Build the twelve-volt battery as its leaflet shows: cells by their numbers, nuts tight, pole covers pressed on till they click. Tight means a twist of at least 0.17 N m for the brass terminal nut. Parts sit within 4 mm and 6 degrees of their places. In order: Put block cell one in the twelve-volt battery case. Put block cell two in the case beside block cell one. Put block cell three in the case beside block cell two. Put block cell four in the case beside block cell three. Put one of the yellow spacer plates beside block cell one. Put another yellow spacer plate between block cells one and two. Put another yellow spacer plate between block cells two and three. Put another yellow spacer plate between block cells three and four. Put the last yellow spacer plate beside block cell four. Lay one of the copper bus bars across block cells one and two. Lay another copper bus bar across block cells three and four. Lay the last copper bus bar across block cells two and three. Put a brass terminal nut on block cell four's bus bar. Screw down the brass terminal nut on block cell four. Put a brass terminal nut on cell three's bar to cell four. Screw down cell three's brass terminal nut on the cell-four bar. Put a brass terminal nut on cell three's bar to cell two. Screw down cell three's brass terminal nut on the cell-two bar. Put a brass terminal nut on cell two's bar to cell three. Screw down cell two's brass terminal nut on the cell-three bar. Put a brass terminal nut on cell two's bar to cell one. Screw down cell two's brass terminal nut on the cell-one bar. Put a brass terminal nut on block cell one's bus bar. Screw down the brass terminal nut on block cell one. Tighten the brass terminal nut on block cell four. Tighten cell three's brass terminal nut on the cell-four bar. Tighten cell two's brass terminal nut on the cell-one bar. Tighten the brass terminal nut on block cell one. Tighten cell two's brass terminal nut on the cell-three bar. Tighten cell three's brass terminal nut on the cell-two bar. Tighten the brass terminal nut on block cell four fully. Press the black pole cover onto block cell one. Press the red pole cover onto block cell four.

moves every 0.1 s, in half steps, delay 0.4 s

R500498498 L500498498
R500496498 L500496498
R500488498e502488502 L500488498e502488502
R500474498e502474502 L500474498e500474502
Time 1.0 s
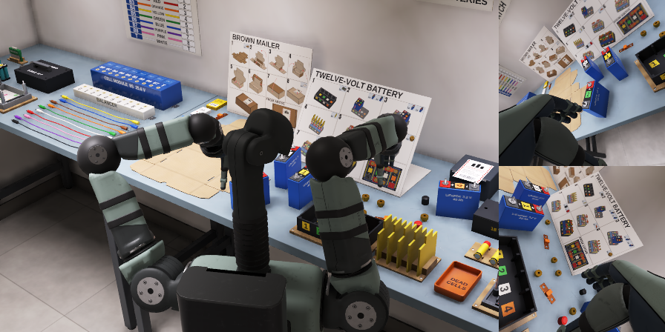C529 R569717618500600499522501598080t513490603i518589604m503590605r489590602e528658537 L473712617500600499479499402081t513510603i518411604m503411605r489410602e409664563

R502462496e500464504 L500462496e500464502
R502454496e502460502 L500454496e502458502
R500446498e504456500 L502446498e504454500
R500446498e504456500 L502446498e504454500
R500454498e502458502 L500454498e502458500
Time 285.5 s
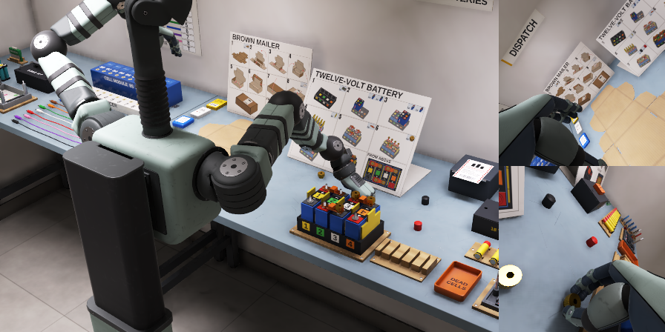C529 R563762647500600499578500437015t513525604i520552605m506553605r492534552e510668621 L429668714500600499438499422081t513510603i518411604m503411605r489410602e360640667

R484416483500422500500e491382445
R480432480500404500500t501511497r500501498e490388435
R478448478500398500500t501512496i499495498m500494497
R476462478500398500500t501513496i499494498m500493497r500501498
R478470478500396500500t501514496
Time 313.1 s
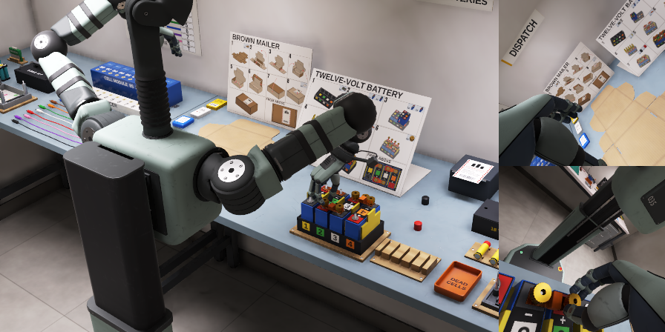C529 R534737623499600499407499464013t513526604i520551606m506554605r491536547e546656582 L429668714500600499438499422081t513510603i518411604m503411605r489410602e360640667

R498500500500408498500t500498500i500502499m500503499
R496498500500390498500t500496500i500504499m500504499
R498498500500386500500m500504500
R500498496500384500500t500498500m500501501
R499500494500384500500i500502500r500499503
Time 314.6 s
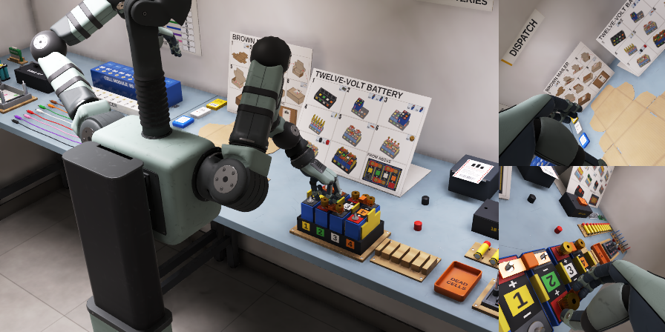C529 R534736623500600499595500470026t513520605i520559605m505558605r491534554e503629603 L428668714500600499438499422081t513510603i518411604m503411605r489410602e360640667

R502498498500422500500
R502498496500424498500
R502498496500426498500
R502500496500428500500
R500500496500422500500e576554385
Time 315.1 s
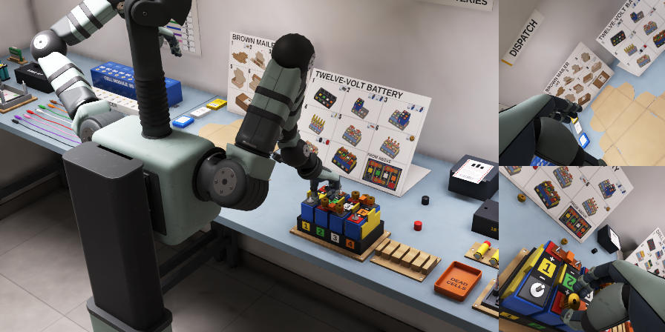C529 R533736623499600500577501564026t513520605i520559605m505558605r491533555e520623583 L429668714500600499438499422081t513510603i518411604m503411605r489410602e360640667

R500500498500412500500
R500500498500404500500
R502498498500394498500
R500498498502386498500
R500500498500386500500
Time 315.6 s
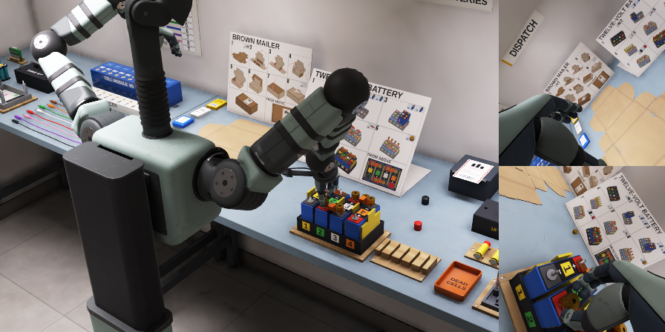C529 R533736623498600500515500599026t513520605i520559605m505558605r491533555e541634553 L429668714500600499438500422081t513510603i518411604m503411605r489410602e360640668

R500500498500386500500
R498498498500384500500
R496498498500384500500
R496498496500384500500
R498500496500384500500
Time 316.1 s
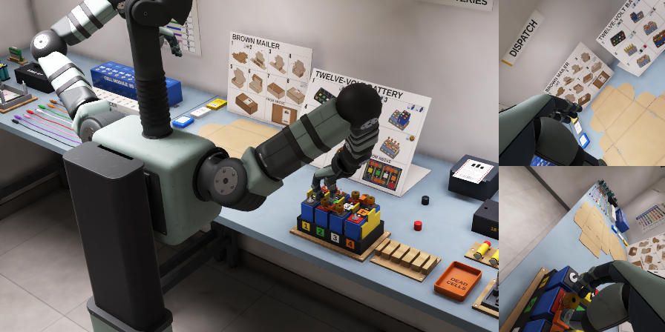C529 R534736623499600500431499572026t513520605i520559605m505558605r491533555e544639555 L429668714500600499438499422081t513510603i518411604m503411605r489410602e360640668

R498500498498386500500
R498498498500386498500
R498498498500386498500
R500498498500398500500e377516602
R500498498498442500500
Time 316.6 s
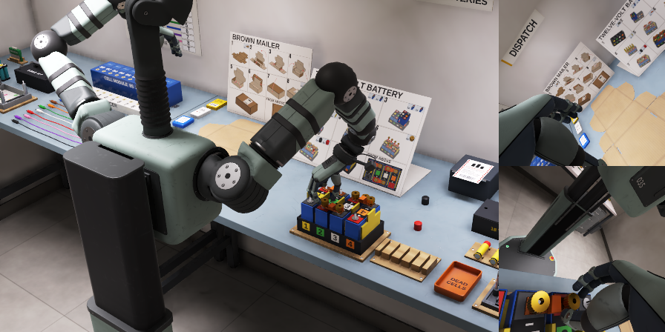C529 R534736623499600499407499462026t513520605i520559605m505558605r491533555e531638590 L429668714500600499438499422081t513510603i518411604m503411605r489410602e360640667

R500498496500480500500
hold
R502502496
R500502498500502500500t500503500i500499501m500498501
R498502498500506500500t500506500i500497501m500496501
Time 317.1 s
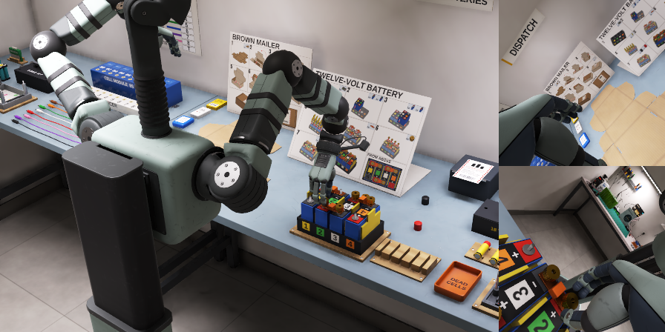C529 R534736623500600499452499412026t513520605i520559605m505558605r491533555e509640609 L428668714500600499438499422081t513510603i518411604m503411605r489410602e360640667

R498502498500514500500i500496500m500495500
R500500496500530500500t500505500i500494500m500495500
R502500496500552500500t500505499i500496499m500497499
R502500496502582500500t501516495i499492498m499493497r500501498
R501500494502604500500t503524490i498490496m499490495r500500497
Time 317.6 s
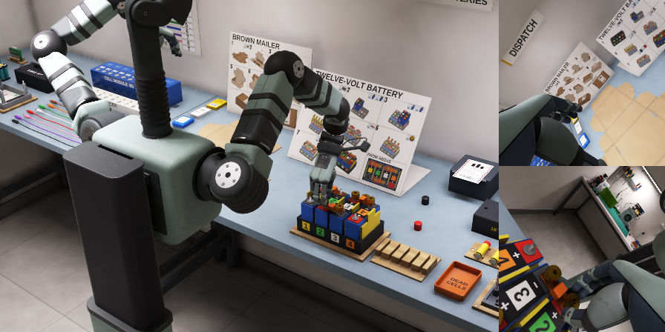C529 R534736623499600499448499415019t513524605i520556606m505555606r491533555e511640609 L428668714500600499438499422081t513510603i518411604m503411605r489410602e360640667

R501498494500612500500t504520492i499491497m500491496
R499498494500614502500t505519493i499490497m500491496r500500498
R497498494500614502500t505518494r500500498
R497498494500612500500t506517494r500500498
R498498496500614500500t506516494i498491497m500492497r500500498
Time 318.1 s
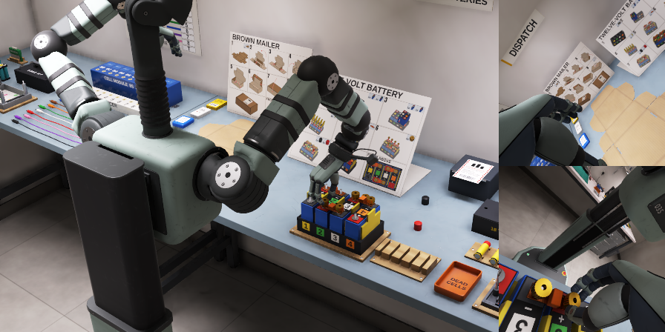C529 R534737623500600499406499465013t510528604i519554605m505553605r491534553e527639595 L429668714500600499438499422081t513510603i518411604m503411605r489410602e360640667

R498498496500614500500t507514495i498492497r500501498e512486411
R498498496500612500500t507513496i498492498m500493498r500501498
R496498498500614500500r500501498
R496498498500614498500i499492498r500501498
R496498498500610498500t504513496i499493498m499494498
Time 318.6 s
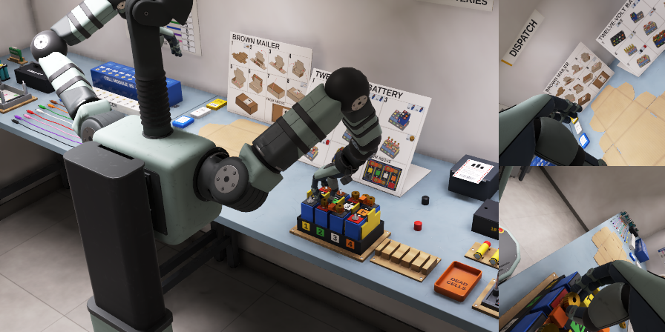C529 R534737623498600500430499572013t511527604i520553605m506553605r491534550e540635563 L429668714500600499438499422081t513510603i518411604m503411605r489410602e360640667

R498498498502596498500t504512497m499495498r500501499
R498498498502584498500t504511497i499494498m500496498
R498498498500578500500
R498498500500574500500t503510497m500497499
R498498500500572498500
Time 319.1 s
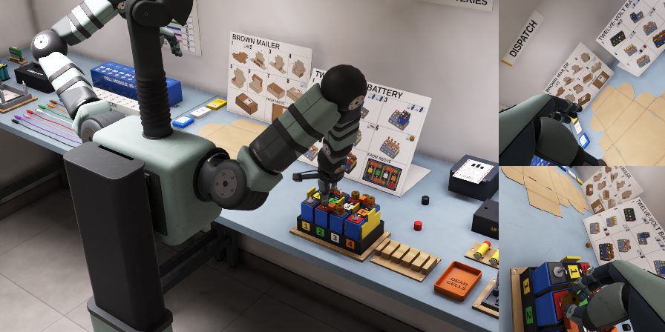C529 R534737623499600500523500597014t513526604i520553606m505552605r491536547e535628561 L429668714500600499438499422081t513510603i518411604m503411605r489410602e360640667

R498498500500572498500i499495498
R498498500500578498500t503511497
R500498500500586498500e420516570
R500498500500594498500t504513496i499493498m500496498e466524547
R502498500500604500500t504514496m500495498e493528537
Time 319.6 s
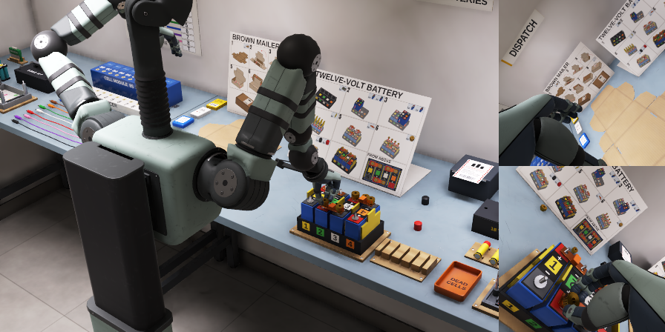C529 R534737622499600500580501560014t513526605i520553605m505552605r491536547e511622589 L429668714500600499438499422081t513510603i518411604m503411605r489410602e360640667

R504498500500612500500i499492498
R502498500500614498500t504515495
R502498500500614498500t504514495
R502498500500614500500
R504498498500614500500t504512496i498493498m500496498
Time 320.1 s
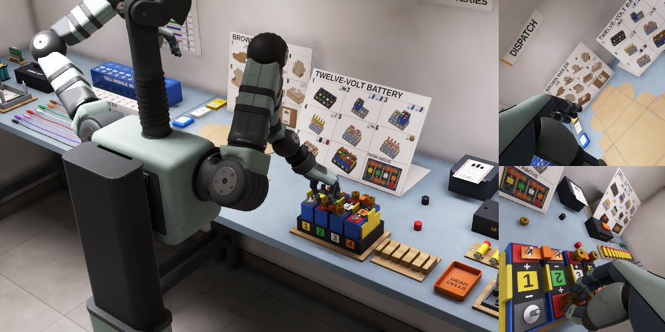C529 R534737622499600500597501475014t513526605i520553605m505552605r491536547e501627602 L428668714500600499438499422081t513510603i518411604m503411605r489410602e360640667

R504498498500614500500t504512497
R504498496500614502500
R502498496500614502500t504514496
R502498496500614502500
R502498496500614500500t504513496
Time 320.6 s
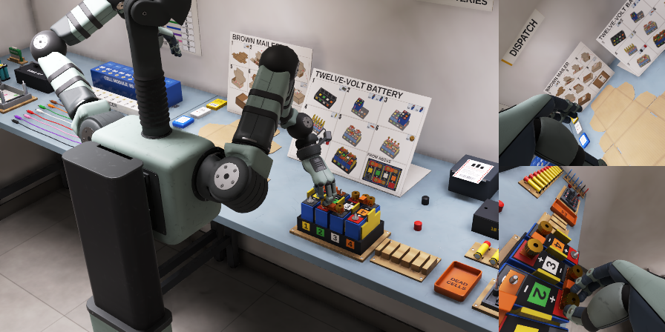C529 R534737623500600500526500403014t513526604i520553605m505552605r491536547e510638607 L428668714500600499438499422081t513510603i518411604m503411605r489410602e360640667

R501498494498614502500t504512497i499494498
R499498494500614502500t505511497m500496499
R501498494500590500500t506511497
R501498494500544500500i499495499
R498498496500512500500t507510497i499496499
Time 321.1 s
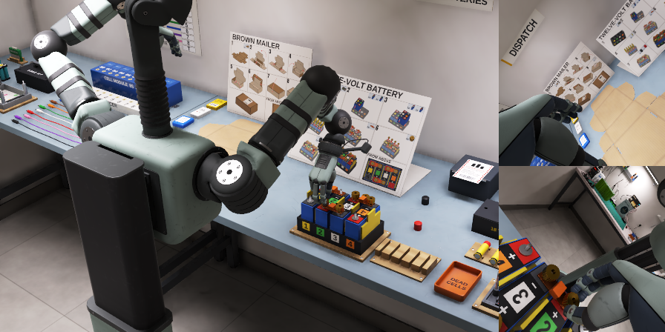C529 R534737623500600500429499430014t511526605i519553605m505552605r491536547e535649595 L429668714500600499438499422081t513510603i518411604m503411605r489410602e360640667

Rt503509497m500494497
Ri500497499
Rt500505499i500498500m500497499
Rt499500500i499500500m500500501
Ri500501500m500501500
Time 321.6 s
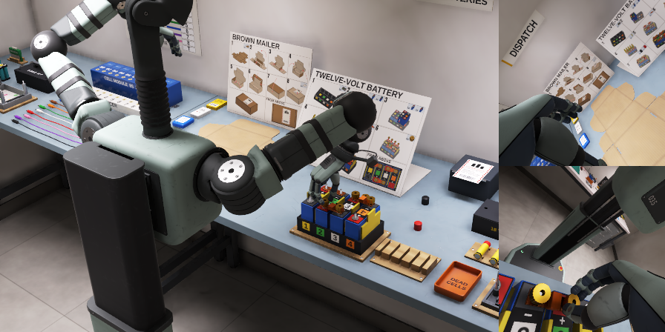C529 R534736623500600500407500464014t515527604i519552605m505554606r491536547e546655582 L429668714500600499438500422081t513510603i518411604m503411605r489410602e359640667

Rt500499500m500501500
Ri500501500m500501500
Rt501499500i500502500m500502500
Rt500495500i500505500m500505500
Rt499492500i500507500m500506499r500499504
Rt498494500
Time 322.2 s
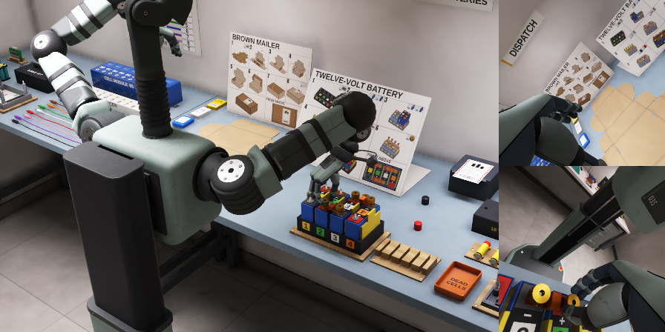C529 R534736623500600500407500464017t514524605i519553605m506555606r491536547e546655582 L429668714500600499438499422081t513510603i518411604m503411605r489410602e360640667

Rm500502499r500499504
Rr500499504
Rt499500500i501500500r500499504
R500486498
R500466498r500500502
R502460500500484500500
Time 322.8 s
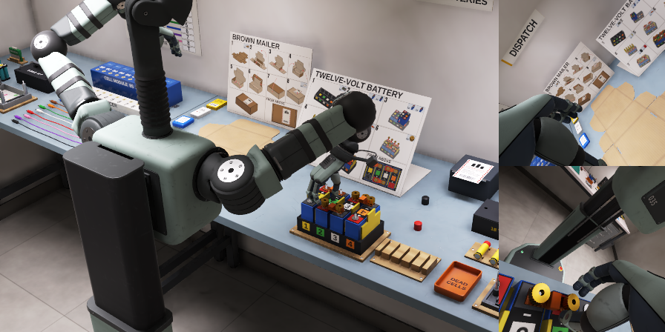C529 R534736623500600500407500464030t513518605i519561605m506561605r491535551e546655582 L429668714500600499438499422081t513510603i518411604m503411605r489410602e360640667

R504470504500454500500
R507482513500428500500
R512490519500410500500
R514492521500402500500
R518494520500398500500
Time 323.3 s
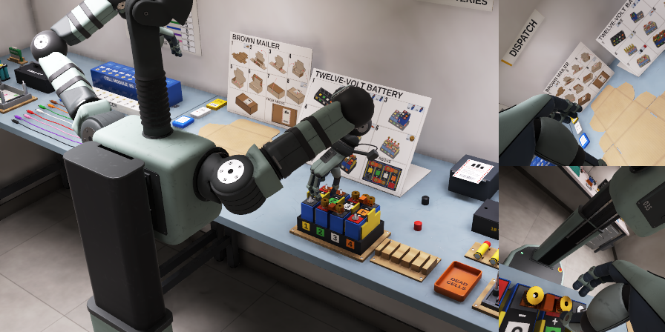C529 R535731623499600500410499456030t513518605i520561605m506561605r491534555e540648587 L429668714500600499438499422081t513510603i518411604m503411605r489410602e360640667

R520496520500398498500
R522498522500398498500
R525500528500400500500
R525504532500402500500e455490508
R530506539502402500500e488492499
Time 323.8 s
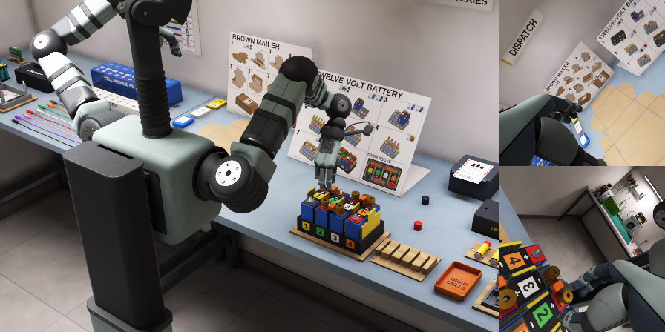C529 R539728629499600499475499403030t512518605i520561605m506561605r491534555e510642610 L428668714500600499438499422081t513510603i518411604m503411605r489410602e360640667

R538506547502400500500e515496493
R550512562500408500500e530512497
R563524579500420500500e525534514
R570538588500440500500e521562530
R569552590502466498500
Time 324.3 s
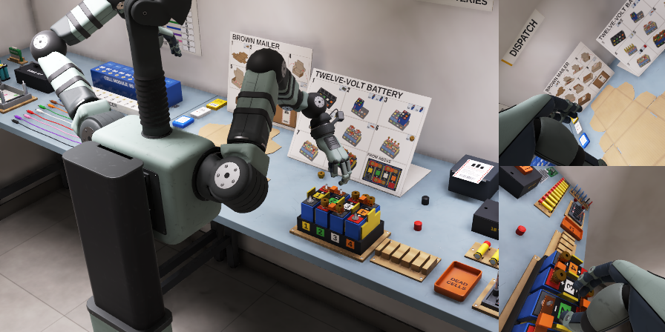C529 R546729638500600499563500422030t512518605i520561605m506561605r491534555e501639612 L428668714500600499438499422081t513510603i518411604m503411605r489410602e360640667

R559566577502486498500
R543578554
R525578532
R509564511
R502542500
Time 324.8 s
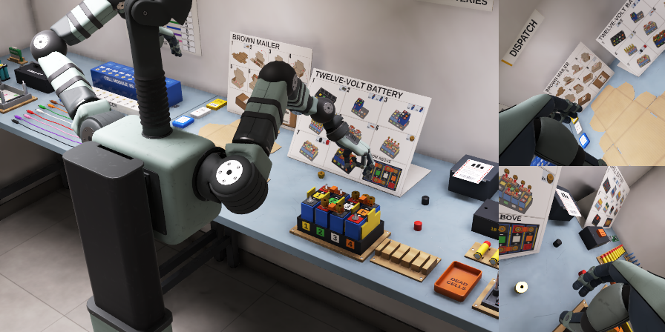C529 R563739660500600499594500467030t512518605i520561605m506561605r491534555e507658619 L429668714500600499438499422081t513510603i518411604m503411605r489410602e360640667

R500518496
hold
hold
R500500496
R500510496t500499500i500501500m500501500
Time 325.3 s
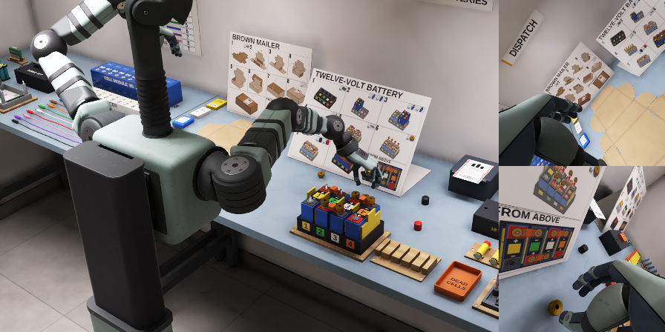C529 R568755667500600499595499467030t512518605i520561605m506561605r491534555e508676622 L428668714500600499438499422081t513510603i518411604m503411605r489410602e359640667

R500528496
R500540496
R500538496
R500526496
hold
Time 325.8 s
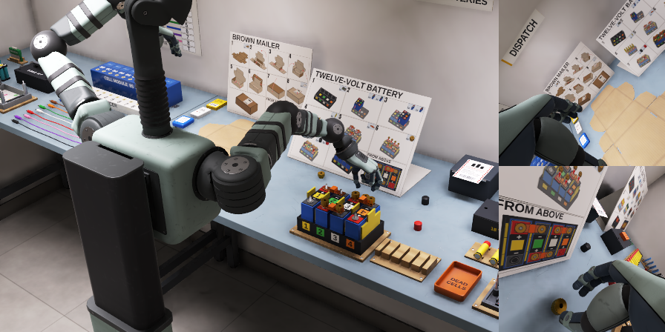C529 R568757667500600499594499467031t512517605i520561605m506561605r491534555e508677622 L428668714500600499438499422081t513510603i518411604m503411605r489410602e359640667

hold
R500498496
hold
hold
hold
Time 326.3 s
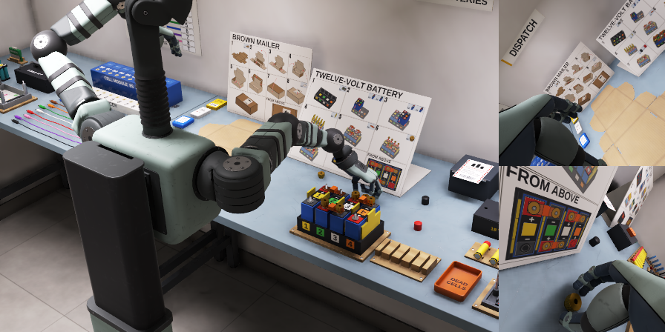C529 R568764667500600499594499467032t512517605i520561605m506562605r491534555e508685622 L429668714500600499438499422081t513510603i518411604m503411605r489410602e360640667

hold
R501498494
hold
R499496494
hold
R499498494
Rt500503500i500498500m500499500
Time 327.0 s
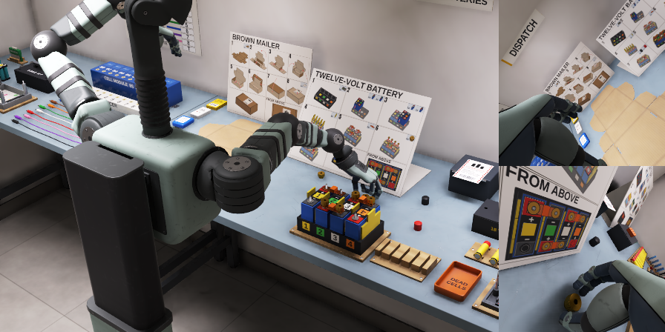C529 R568764667500600499594499467032t512517605i520561605m506562605r491534555e508685622 L428668714500600499438499422081t513510603i518411604m503411605r489410602e360640667

Rt500506500i500495500m500495500
Ri500495500
Rt500506500i500495500m500495500
Rt500505500i500494500m500495500
Rt500505500i500495500m500495500
Rt500505500i500494500m500495500
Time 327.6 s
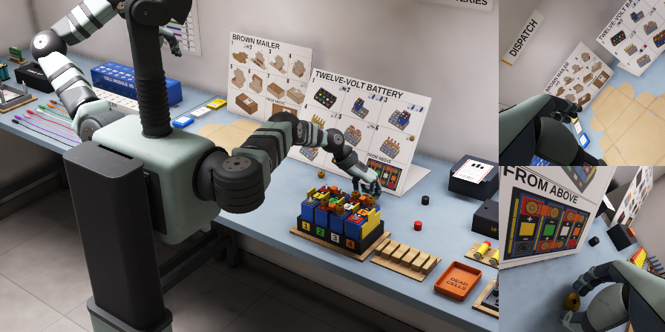C529 R568764667500600499594499467026t512520605i520559605m506559605r491534555e509684622 L428668714500600499438499422081t513510603i518411604m503411605r489410602e360640667

Rt500503499i499498499m500499499
Rt501509497i499497498m499498498r500500499
Rt502514495i499495498m499495498r500500497
R500496496t502515495i499493498m499494498
R500472496500494500500m500493498
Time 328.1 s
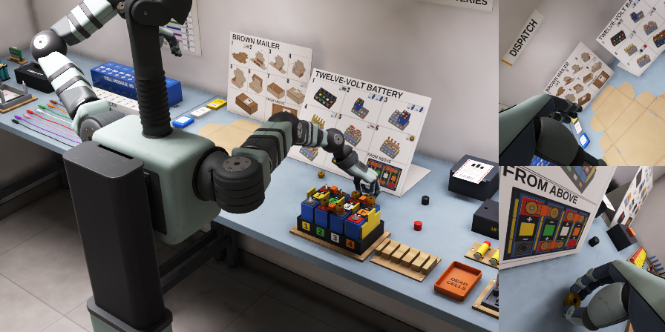C529 R568764667500600499594499467016t512525605i521552606m506554606r491534555e509684622 L428668714500600499438499422081t513510603i518411604m503411605r489410602e360640667

R497448492500488500500i498492498r500500498
R497440484500468500500t501512496m500493497r500500498
R488448479500444502500r500500498e541384464
R484452477500428502500e557390443
R482456476500412500500t501513496r500501498e552398433
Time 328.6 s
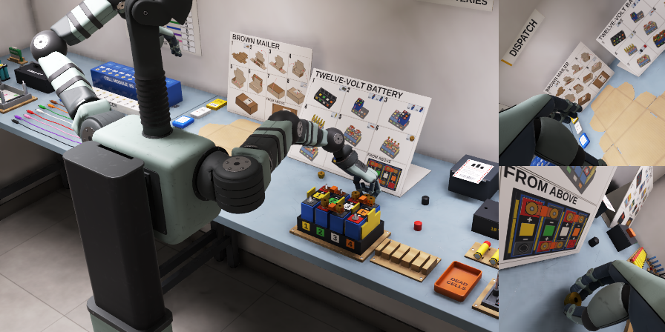C529 R568760667500600499595499470014t513527604i520553605m505554605r491534552e509676622 L429668714500600499438499422081t513510603i518411604m503411605r489410602e360640667

R479460472500400500500e543406426
R477462470500396500500
R477466468500396500500t500513496r500501498
R479470470500398502500
R481472470500396502500
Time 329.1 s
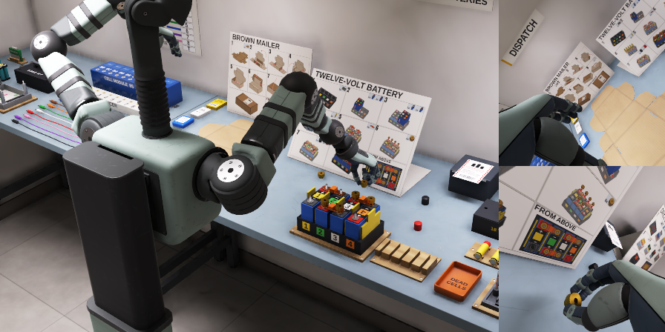C529 R564748662500600500595500532014t513527604i520552605m505554605r491535549e521647607 L429668714500600499438499422081t513510603i518411604m503411605r489410602e360640667

R481474468500394500500
R481476468500394500500
R481476468498394500500
R481478468498394500500
R481480468498394500500
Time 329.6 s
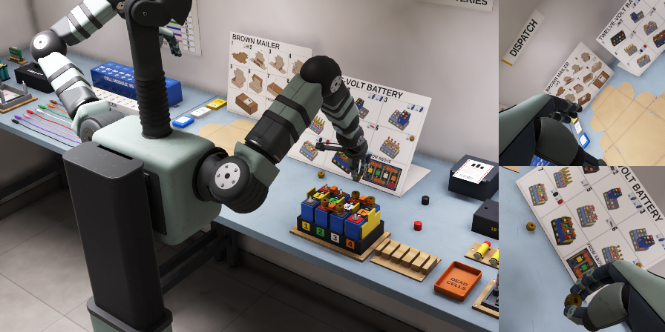C529 R558738655499600501528500596014t512526604i520552605m505554605r491536547e532637588 L428668714500600499438499422081t513510603i518411604m503411605r489410602e360640667

R483480467498396500500
R481480470498394500500
R481480470500394500500
R481482470500396500500
R479482470498396498500
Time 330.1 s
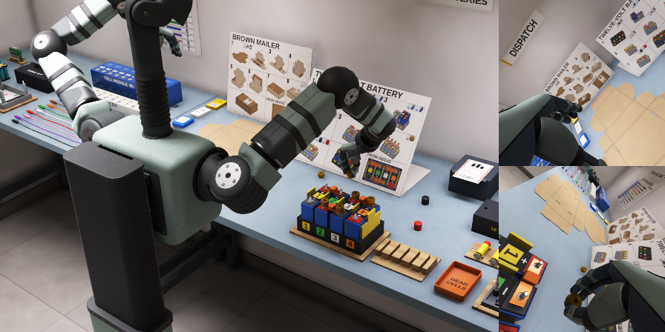C529 R552732647499600500436499577014t512526604i520552605m505554605r491536547e539644585 L429668714500600499438499422081t513510603i518411604m503411605r489410602e360640667

R479484470498396498500
R477484470498396500500e485520534
R479484470498396500500
R477484472500398500500e458486544
R479490472500400498500e435468554
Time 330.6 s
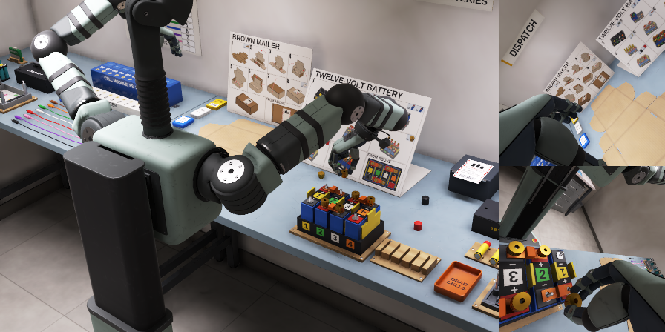C529 R548727641499600500400499499014t512526604i520552605m505554605r491536547e541654591 L429668714500600499438499422081t513510603i518411604m503411605r489410602e360640667

R480496474500408498500e408464567
R484508479498432500500e406484565
R491516487498460500500e419500554
R499514490500482500500e453504530
hold
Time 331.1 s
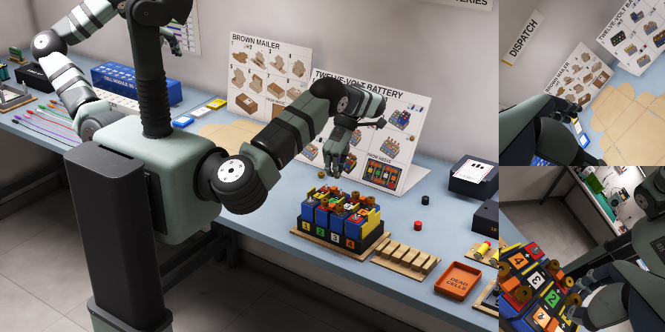C529 R543724633500600500452500412014t512526604i520552605m505554605r491536547e525650606 L429668714500600499438499422081t513510603i518411604m503411605r489410602e359640667

R501500494
hold
B501500500
B507499500
R500500496 B516498500
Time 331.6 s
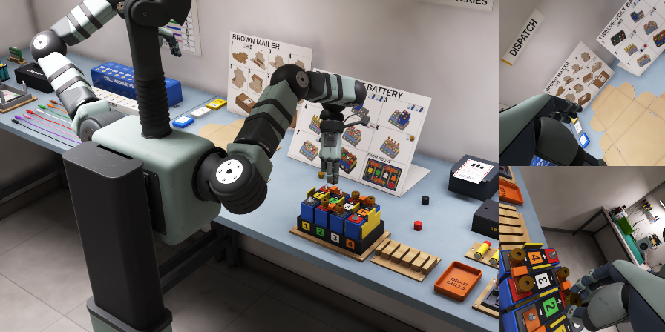C529 R541726631500600499477499403014t512526604i520552605m505554605r491536547e513650613 L428668714500600499438499422081t513510603i518411604m503411605r489410602e360640667

B522498500
B520499500
hold
hold
hold
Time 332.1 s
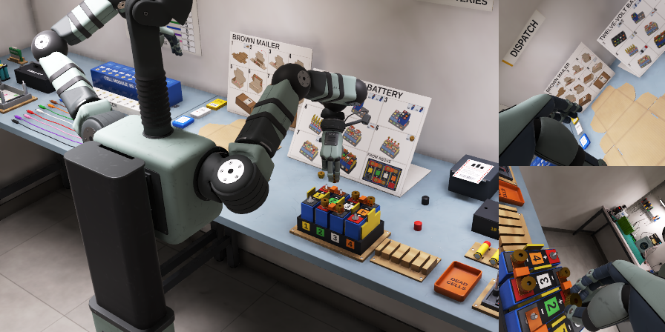C529 R543725634500600499476499403014t512526604i520552605m505554605r491536547e518650617 L431667716501600499438500422081t513510603i518411604m503411605r489410602e364640671

hold
hold
hold
hold
hold
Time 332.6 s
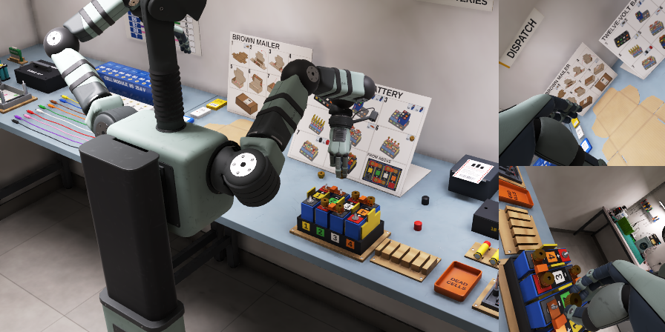C529 R546725637500600499476499403014t512526604i520552605m505554605r491536547e518650619 L433667719501600499438500422081t513510603i518411604m503411605r489410602e365640673

hold
hold
R495516494 L500498496
R497532494e485518515
R498536496500502500500e483516516
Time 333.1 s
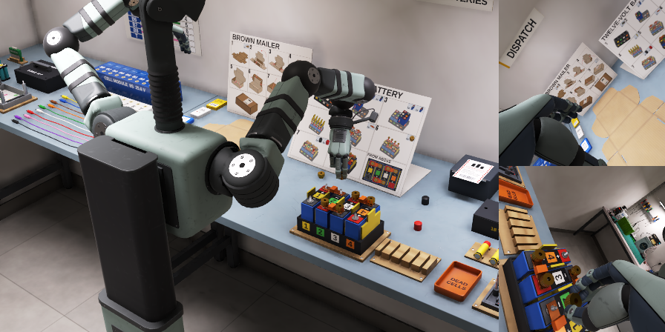C529 R547726638500600499476499403014t512526604i520552605m505554605r491536547e519650619 L434668720500600499438499422081t513510603i518411604m503411605r489410602e365640673

R500528496e489510509
R499514494e497512506
Re502508502
R500500496
hold
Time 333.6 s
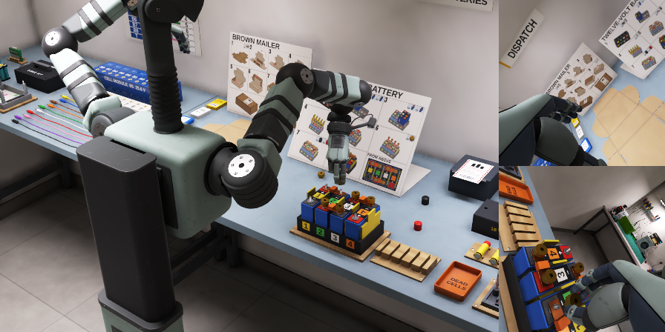C529 R546732637500600499475499403014t512526604i520552605m505554605r491536547e515653622 L434668720500600499438499422081t513510603i518411604m503411605r489410602e365640673

hold
R502502498
R502504498
R502506498e504500498
R500506496e502494498
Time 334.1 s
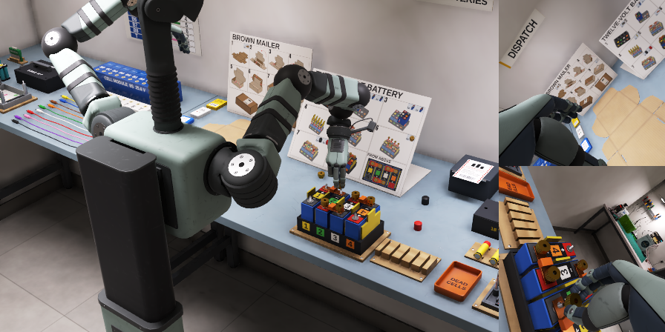C529 R546733637500600499475499403014t512526604i520552605m505554605r491536547e515654623 L434668720500600499438499422081t513510603i518411604m503411605r489410602e365640673

R500506496
R500506496
R500506496
hold
hold
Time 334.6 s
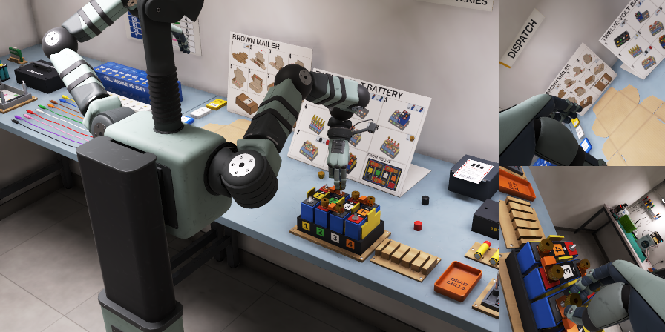C529 R546734637500600499475499403014t512526604i520552605m505554605r491536547e515654623 L434668720500600499438499422081t513510603i518411604m503411605r489410602e365640673

hold
R500502496500504500500t502514495i499492497
R500506496500510500500t502515495m500493497
R500504496500524500500t502516495
R500502496500542500500
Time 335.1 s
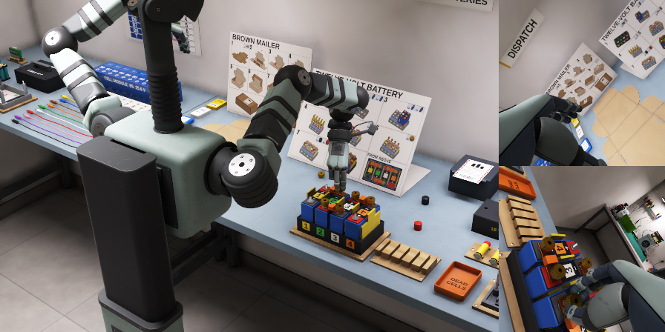C529 R547735637500600499475499403014t512526604i520552605m505554605r491536547e515654623 L434668720500600499438499422081t513510603i518411604m503411605r489410602e365640673

R499500494502572500500
R499500494502598502500
R499500494500610502500
R499498494500612502500
R497498494500612500500
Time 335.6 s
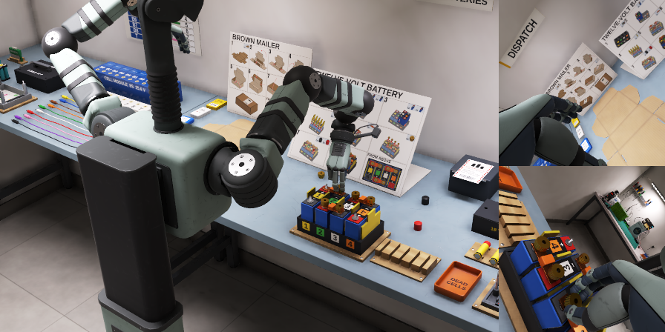C529 R547736637500600498458499409013t512526604i520551605m505554605r491536547e522654619 L434668720500600499438499422081t513510603i518411604m503411605r489410602e365640673

R497500494500612500500
R497500494502612500500e516454432
R497498494502612500500t504516495
R498498496500612500500
R498500496500610500500
